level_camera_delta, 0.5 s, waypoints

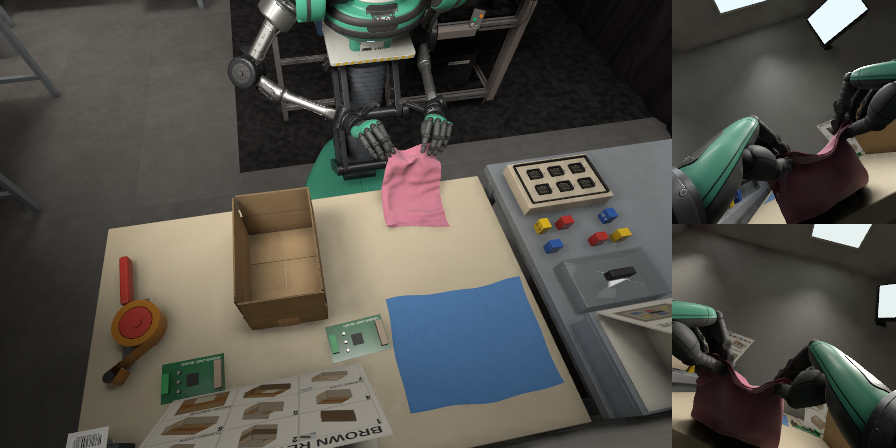R 153 794 707, 57 30 -77, 6 -94 -33, 0, tips 15 39 125, 21 50 126, 6 48 125, -13 47 122, -27 49 110. L 255 801 720, -25 35 -90, -3 93 37, 0, tips 15 -41 125, 22 -52 126, 2 -47 125, -13 -47 122, -27 -49 109. Base. Camera 1711, 0 86 51, 100 0 0

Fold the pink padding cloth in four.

R500499500t505541477i497477488m499489494r500500500l500501500 L482502505512515502501t505459476i496525488m503511494r500500500l500499500
